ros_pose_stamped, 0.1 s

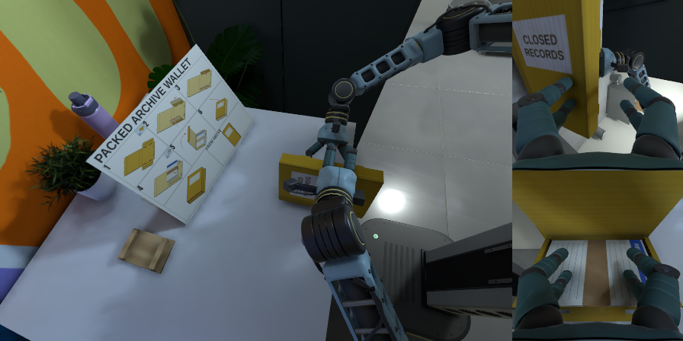R 430 -93 52, 0 88 -47, 100 0 0, 80, tips 19 -48 132, 19 48 131, -19 48 131, -19 -48 131. L 418 -36 183, 0 -82 -57, 0 -57 82, 69, tips 19 43 131, 19 -42 131, -19 -43 131, -19 43 131. Base. Camera 455 238 644, 25 -43 -87, -95 -29 -13
right_pose: {position: {x: 0.4298, y: -0.0928, z: 0.0524}, orientation: {x: -0.605, y: -0.607, z: -0.364, w: 0.365}}
right_gripper: {position: 0.0796}
right_thumb: {thumb_x: 0.0185, thumb_y: -0.0480, thumb_z: 0.1316}
right_index: {index_x: 0.0186, index_y: 0.0478, index_z: 0.1309}
right_middle: {middle_x: -0.0186, middle_y: 0.0477, middle_z: 0.1314}
right_ring: {ring_x: -0.0186, ring_y: -0.0480, ring_z: 0.1307}
left_pose: {position: {x: 0.4177, y: -0.0361, z: 0.1832}, orientation: {x: 0.887, y: 0.002, z: 0.001, w: 0.462}}
left_gripper: {position: 0.0693}
left_thumb: {thumb_x: 0.0188, thumb_y: 0.0430, thumb_z: 0.1312}
left_index: {index_x: 0.0186, index_y: -0.0425, index_z: 0.1310}
left_middle: {middle_x: -0.0186, middle_y: -0.0427, middle_z: 0.1313}
left_ring: {ring_x: -0.0186, ring_y: 0.0430, ring_z: 0.1308}
base: {forward: 0.0000, left: 0.0000, turn_left: 0.000}

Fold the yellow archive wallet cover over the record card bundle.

right_pose: {position: {x: 0.4303, y: -0.1380, z: 0.0669}, orientation: {x: -0.608, y: -0.611, z: -0.358, w: 0.358}}
right_gripper: {position: 0.0794}
right_index: {index_x: 0.0186, index_y: 0.0481, index_z: 0.1306}
right_middle: {middle_x: -0.0186, middle_y: 0.0480, middle_z: 0.1318}
right_ring: {ring_x: -0.0186, ring_y: -0.0479, ring_z: 0.1310}
left_pose: {position: {x: 0.4210, y: -0.0553, z: 0.1705}, orientation: {x: 0.887, y: 0.002, z: 0.001, w: 0.462}}
left_gripper: {position: 0.0695}
left_thumb: {thumb_x: 0.0188, thumb_y: 0.0432, thumb_z: 0.1312}
left_ring: {ring_x: -0.0186, ring_y: 0.0426, ring_z: 0.1308}
base: {forward: 0.0001, left: 0.0000, turn_left: 0.000}
